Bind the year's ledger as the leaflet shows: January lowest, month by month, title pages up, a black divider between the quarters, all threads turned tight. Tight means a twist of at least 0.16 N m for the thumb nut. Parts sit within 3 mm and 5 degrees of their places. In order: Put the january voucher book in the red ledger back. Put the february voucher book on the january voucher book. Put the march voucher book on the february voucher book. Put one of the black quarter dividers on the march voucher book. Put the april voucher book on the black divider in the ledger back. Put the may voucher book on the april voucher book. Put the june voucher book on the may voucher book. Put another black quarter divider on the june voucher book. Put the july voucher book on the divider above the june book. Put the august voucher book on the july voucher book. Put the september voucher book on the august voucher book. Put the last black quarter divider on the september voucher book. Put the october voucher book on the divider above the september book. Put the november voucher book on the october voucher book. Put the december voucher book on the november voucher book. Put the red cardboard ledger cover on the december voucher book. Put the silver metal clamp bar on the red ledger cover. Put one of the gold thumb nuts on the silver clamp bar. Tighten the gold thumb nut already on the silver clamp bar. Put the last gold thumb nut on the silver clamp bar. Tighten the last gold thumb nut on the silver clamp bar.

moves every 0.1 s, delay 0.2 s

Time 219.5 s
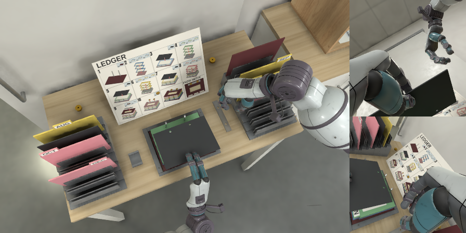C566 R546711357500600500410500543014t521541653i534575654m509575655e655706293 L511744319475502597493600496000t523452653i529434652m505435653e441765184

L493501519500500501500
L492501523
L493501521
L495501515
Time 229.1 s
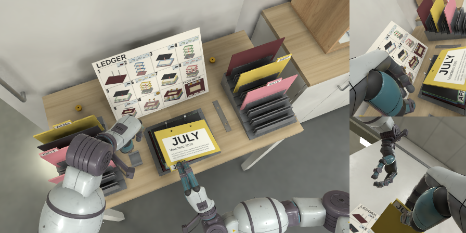C566 R502739310460502592493400499000t523548653i526569654m507564652e641757273 L462712324500600500463500407012t521458653i533425655m509425655e421710205

hold
hold
hold
R501501500502500497500
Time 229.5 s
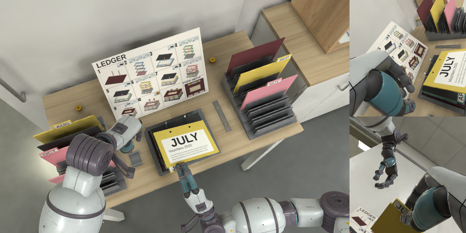C566 R502740309460499592493400496000t523548653i526569654m507564652e640758273 L462711324500600500463500407012t521458653i533425655m509425655e421710205

R501502499504499494500
R501503499507499490500
R500503499508498488500
R500502499507498489500
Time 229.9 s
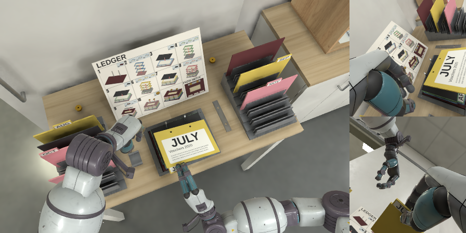C566 R502741309460498592488401493000t523548653i526569654m507564652e641757273 L462711324500600500463500407012t521458653i533425655m509425655e421710205

R500501499505498492500e508488506
hold
hold
hold
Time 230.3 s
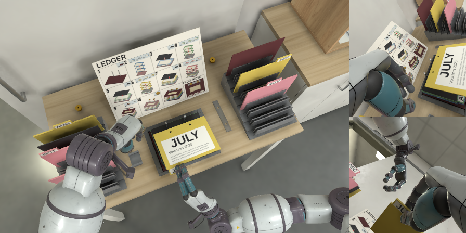C566 R502742309458496590475405484000t523548653i526569654m507564652e645752276 L462711324500600500463500407012t521458653i533425655m509425655e421710205

hold
R498500506
R495500513500500499500
R492501520
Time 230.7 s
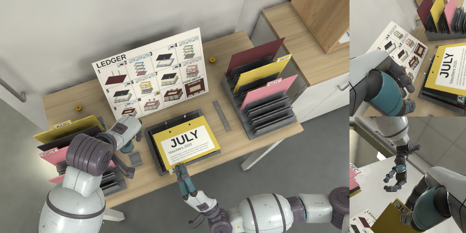C566 R502742309457496590475405484000t523548653i526569654m507564652e645752276 L462711324500600500463500407012t521458653i533425655m509425655e421710205

R490501523501501499500e490495507
R491502520e490495506
R493501515e493496504
R497504507e496499501
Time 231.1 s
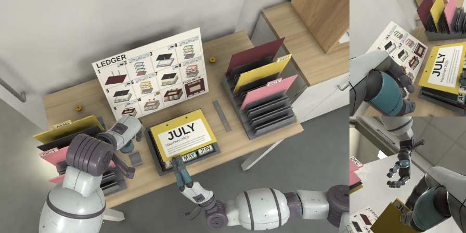C566 R498742317458496591474405484000t523548653i526569654m507564652e643751277 L462711324500600500463500407012t521458653i533425655m509425655e421710205

R499507502
R500509499
R500509500
R500510500
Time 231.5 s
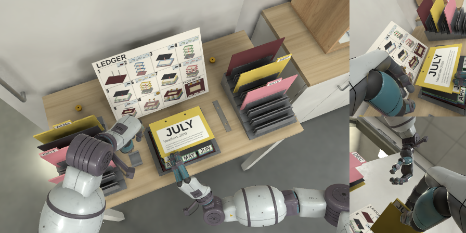C566 R497745320458496591474405484000t523548653i526569654m507564652e640751278 L462711324500600500463500407012t521458653i533425655m509425655e421710205

R500510500
R500509500
R500507500
R500504500
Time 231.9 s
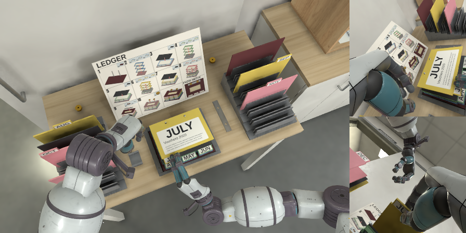C566 R497749320458496591474405484000t523548653i526569654m507564652e640752277 L462711324500600500463500407012t521458653i533425655m509425655e421710205

R500502500
hold
hold
R501505500500500500500 L491498502500496500500
R501511499 L481496505501492500500
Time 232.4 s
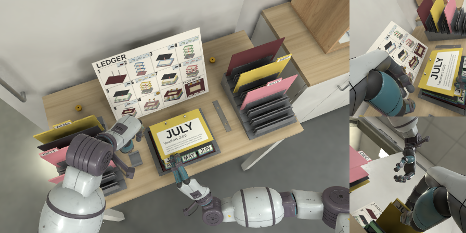C566 R497750320458496591473405484000t523548653i526569654m507564652e640753276 L462711324500600500463500407012t521458653i533425655m509425655e421710205

R500514499498500499500e499503499 L468494508502488500500
R499512500497500499500e499501500 L459493510503485500500
R500508500494500498500 L453492511504482500500
R500505500492500496500 L452491512504482500500
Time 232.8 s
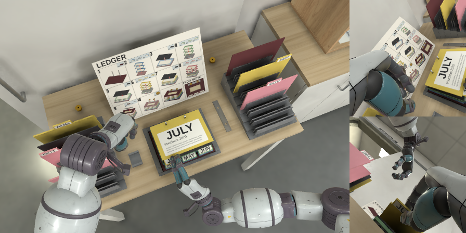C566 R497755320458498591473405486000t523548653i526569654m507564652e639754276 L453710326500600501475501403012t521458653i533425655m509425655e419708204

R501502500489500495500 L452492512503482500500
R501502500487501495500 L452492513504481500500
R500502499489500496500 L450494513504481501500e497491498
R500502499492500497500 L448495513504482501500e498491500
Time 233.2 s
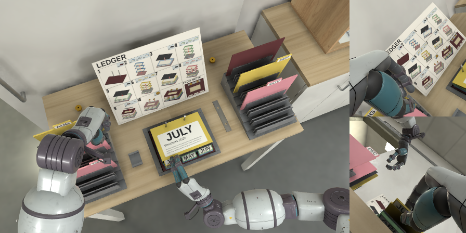C566 R497757320459512590468405498000t523548653i526569654m507564652e642754275 L433707331500600505501505400012t521458653i533425655m509425655e418706202

R500501500496500498500 L447496513503483501500e500491503
L451498513503484501500e501493504
L461499510503487501500
L473500507503491501500
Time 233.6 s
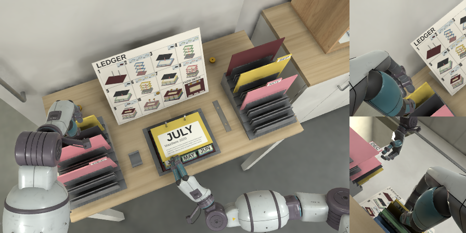C566 R497758320459522589465407507000t523548653i526569653m507563651e643754275 L411705336498600509526509404012t521458653i533425655m509425655e418702204

L486499504502495501500
hold
hold
L501500500500500501500
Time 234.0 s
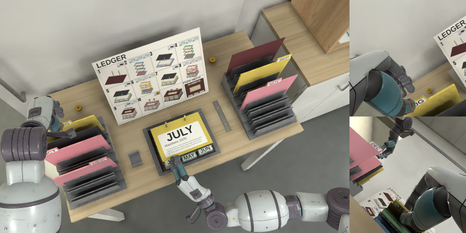C566 R497758320459522589465407507000t523548653i526569653m507563651e643754276 L401705339497599511536512408012t521458653i533425655m509425655e418701204

Rt498504499i502495498m499502501 L500502500
R500500499t499501499i501498499m500501500 L500508500
Rt500501500i499500500 L500515500500500501500
R500501498t500501500i499500500 L500518500
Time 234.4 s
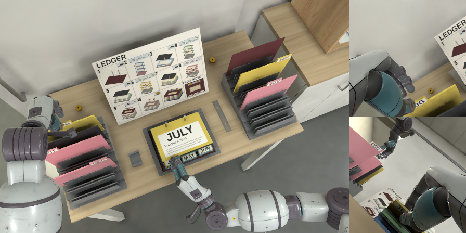C566 R497758320459522589465407507000t523547654i527569654m506564652e643754275 L401705339496599511536512408012t521458653i533425655m509425655e418702204

R501500496t501500500i499500500 L500517500
R504500489t500500499i500501500m500501500e504499499 L500515500
R507499482t500497499i501504500m500504501e507500498 L500512500
R509499479t499496499i501505500m500505501e508502496
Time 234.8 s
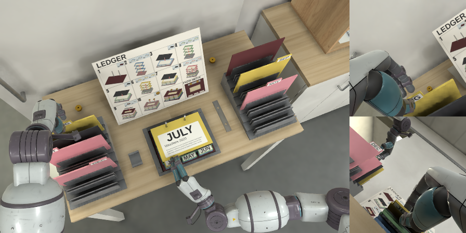C566 R498759319460522589465407507002t523545654i525570654m507565652e644754275 L401712339495599511536512408012t521458653i533425655m509425655e418705203

R508500481t499496499i500503500m500503500e507503495 L501503499
R504500488t499497500i502502501m501503501
Rt499499500i503501500m502504501
Ri505500501m502504502
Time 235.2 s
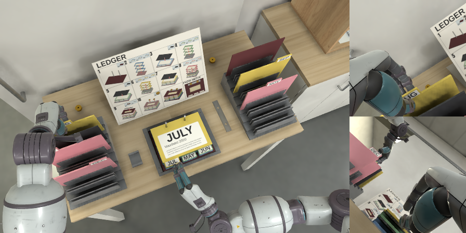C566 R501758312459522589464407507010t523542653i526575654m507569653e646754274 L402714339495599511536512408012t521458653i533425655m509425655e418706202

Rt499501500i505499500m501503501
Lt501492500i496509499m497509498
Rm500501500 Lt501489499i496512497
Ri501500500
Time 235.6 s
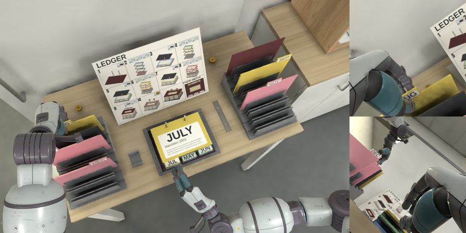C566 R501759311460522589464407507013t522540653i531575655m509573654e646755274 L401715339495599511536512408012t521458653i533425655m509425655e418706202

Lt501491498i499509496m499505498
Lt502486496i500513494m500507497
Lt503481494i500516493m500509496
Lt504476491i500517492m501510495
Lt504471488i499517492m501511494
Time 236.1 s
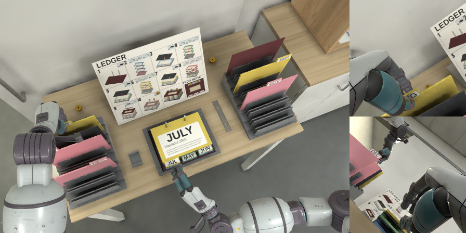C566 R501758311460522589464407507013t522541653i533574654m509574654e646755274 L402715339495599511536512408000t522453654i531434653m505433653e418706202

Lt505467486
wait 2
R504494502496501500500 L500488500
R508488504492503500500 L501475501
R514479506488506500500 L506459502
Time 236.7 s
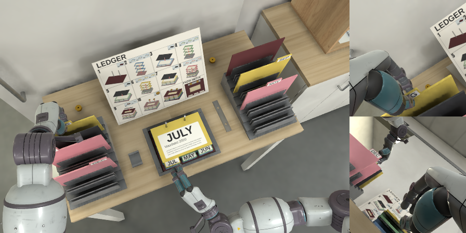C566 R501758311460522589464407507013t522541653i533574654m509574654e646755274 L402715339495599511536512408000t522452653i531433653m505433653e418706202

R518474508486508500500e506492505 L514454504
R519470509484508500500e505488508 L530466511e508482517
R519471510483509500500e502487509 L545485518
R519472510482509499500 L554499522
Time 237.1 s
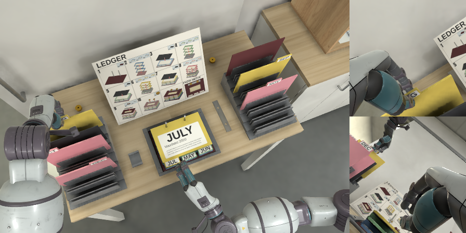C566 R506752313466536587466409524013t522541653i533574654m509574654e649753274 L404701340495599511536512408000t522452653i531433653m505433653e419700206

R519471510483509499500 L555500522
R519471509483509499500e496486511 L556500521
R519470510483509499500e494483513 L555499520
R520469512483508499500e495481513 L556498519501500500500
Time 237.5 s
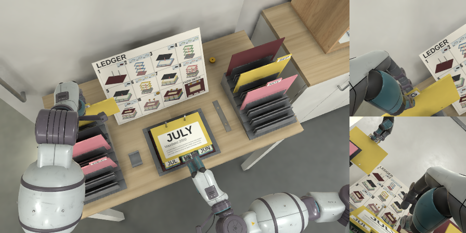C566 R514741317476557579470418549013t522541653i533574654m509574654e649747278 L424697348495599511536512408000t522452653i531433653m505433653e425698215

R520471513482507499500e497480512 L555500516502500501500
R521472516482504497500 L556503505507500502500
R522472518482501496500 L553506492512501504500
R521475520483497495500 L544509477515501506500e487529480
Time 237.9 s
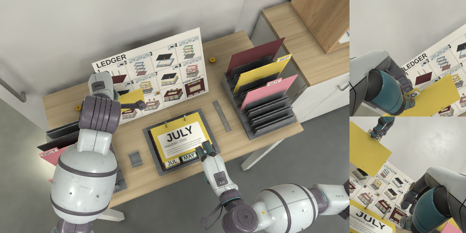C566 R523730321484575564475434571013t522541653i533574654m509574654e648740283 L447697356494599512536513408000t522452653i531433653m505433653e434698225

R518477522484494494500 L536509469517501506500e482529472
R516483524486490493500 L532511465518501506500e482531469
R514487524488487494500 L531512466518501506500e486531471
R513492523490485494500 L530514468518501506500e490532473
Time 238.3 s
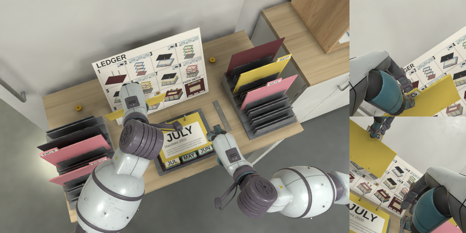C566 R531720328488589544469455583013t522541653i533574654m509574654e652729287 L466700350487594532534535412000t522452653i531433653m505433653e430708219

R512493523492484495500 L530514469518501507500e493531475
R510496523492483495500 L529517470518501507500e497532476
R509496523492483495500 L528520472518501507500e500534478
R509495523492483495500 L527522475518501507500e504536479
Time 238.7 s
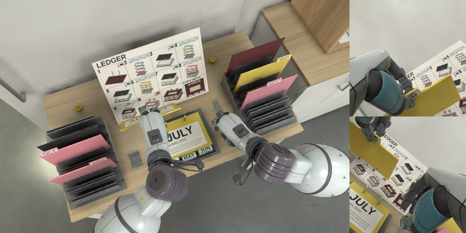C566 R537716338490596527446472579013t522541653i533574654m509574654e661719287 L480705336478578558527562427000t522452653i531433653m505433653e426725205

R510497523492483495500 L526526477518501507500e507538479
R509496523493484495500 L526527480519500507500e510538480
R509497522492484495500 L525530481519500508500e512538480
R508495522492484495500 L524532483519500508500e514538481
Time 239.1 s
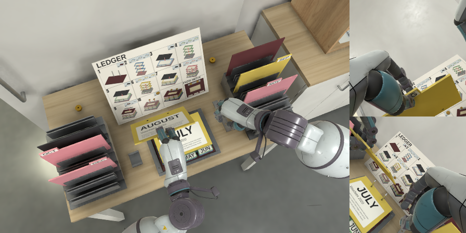C566 R541714345492599515428484568013t522541653i533574654m509574654e662714288 L490712328473561574520579442000t522452653i531433653m505433653e427736198

R509495521493485495500 L523535485518500508500e516537481
R507497517495488496500 L523537487518500508500e518535483
R504497511496491497500 L523537487519500508500e518531486
R503499506 L523538488519500508500e518528490
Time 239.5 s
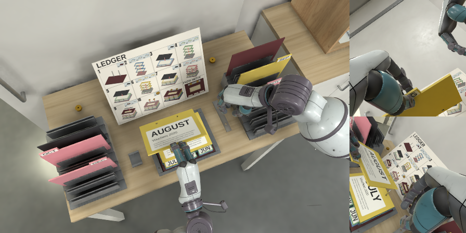C566 R545712355498600502413497548013t522541653i533574654m509574654e656708292 L501725320467533588509594468000t522452653i531433653m505433653e435754189

R501499502 L522536489518501507500e518523494
L518529491515501506500e516517497
L512522494511500505500e511511499
L506512498
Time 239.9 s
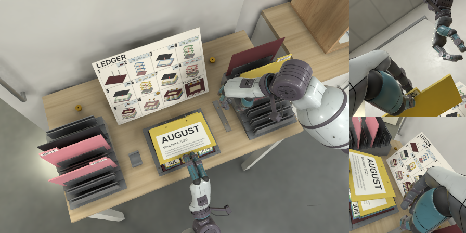C566 R546711357500600500410500543013t522541653i533574654m509574654e654708293 L510737315466510594500599490000t522452653i531433653m505433653e440762186

L501505500
hold
hold
hold
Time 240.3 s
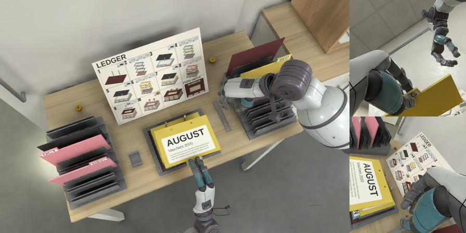C566 R546711357500600500410500544013t522541653i533574654m509574654e654708293 L514742314466499594496600499000t522452653i531433653m505433653e443766186

hold
L498501506500499500500
L496501513
L494502520499498499500
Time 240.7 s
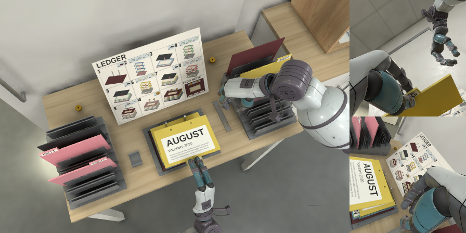C566 R546711357500600500410500544013t522541653i533574654m509574654e654708293 L513742314466499594496600499000t522452653i531433653m505433653e443765186

L493502523498497499500e507499513
L494501521499497499500e506498513
L495501515499498499500
L497504507
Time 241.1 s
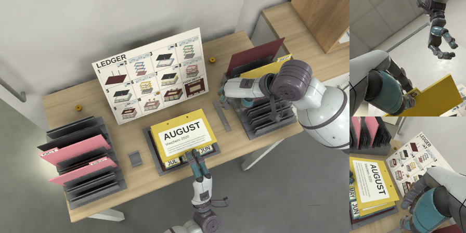C566 R546711357500600500410500544013t522541653i533574654m509574654e654708293 L511743322463501593497600497000t522452653i531433653m505433653e446766190

L499507502
L500509500
L501510500
L500510500
